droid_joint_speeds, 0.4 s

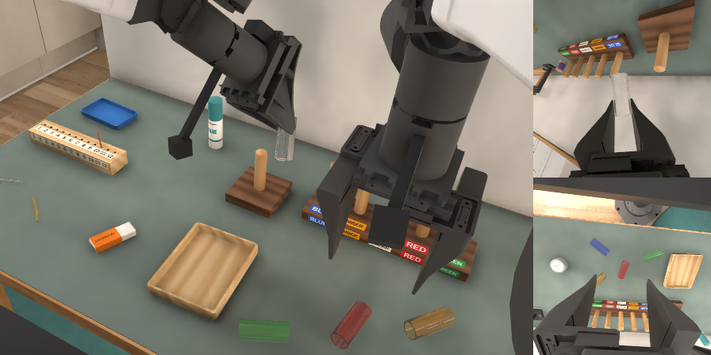R joints 28 11 87 82 89 27, 298 -149 202, -1 2 -100, 0 100 2, 75. L joints 25 22 94 16 79 15, 510 43 160, 58 -48 -66, 36 88 -32, 25. Camera -21 -184 546, 70 32 -64, 46 -89 5

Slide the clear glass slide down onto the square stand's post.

[0.00, 0.00, 0.00, 0.00, 0.00, 0.00, 0.00, -0.05, -0.28, 0.54, -0.66, 0.11, -0.45, 0.71]
